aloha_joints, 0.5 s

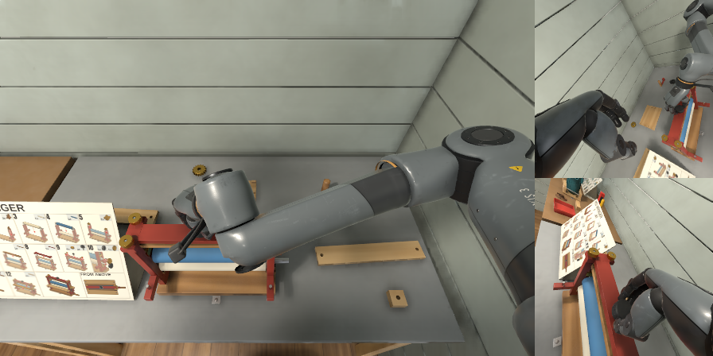R joints 73 33 -88 126 33 -67 73, 389 141 291, 0 0 -100, 70 71 0, 30, tips 14 23 123, 25 69 125, 6 69 125, -14 43 56. L joints 89 137 -56 129 139 -72 -14, 376 350 608, 1 0 -100, -82 57 -1, 37, tips 17 -20 124, 26 -74 125, 6 -74 125, -13 -40 67. Torso joints 781. Base. Head 0 50. Camera 128 -1 771, 64 0 -77, 0 -100 0
[1.547, 2.386, -0.973, 2.253, 2.425, -1.263, -0.236, 0.39, 0.017, -0.020, 0.124, 0.026, -0.074, 0.125, 0.006, -0.074, 0.125, -0.013, -0.040, 0.067, 1.266, 0.577, -1.532, 2.200, 0.585, -1.174, 1.282, 0.31, 0.014, 0.023, 0.123, 0.025, 0.069, 0.125, 0.006, 0.069, 0.125, -0.014, 0.043, 0.056, 0.781, 0.000, 0.000, 0.000, -0.002, 0.881]

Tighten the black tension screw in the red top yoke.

[1.517, 2.396, -0.948, 2.252, 2.442, -1.256, -0.247, 0.39, 0.017, -0.020, 0.124, 0.026, -0.074, 0.125, 0.006, -0.074, 0.124, -0.013, -0.040, 0.067, 1.239, 0.382, -1.513, 2.139, 0.539, -1.625, 1.766, 0.15, 0.021, 0.048, 0.116, 0.024, 0.055, 0.121, 0.006, 0.056, 0.120, -0.013, 0.043, 0.056, 0.781, 0.000, 0.000, 0.000, -0.001, 0.881]
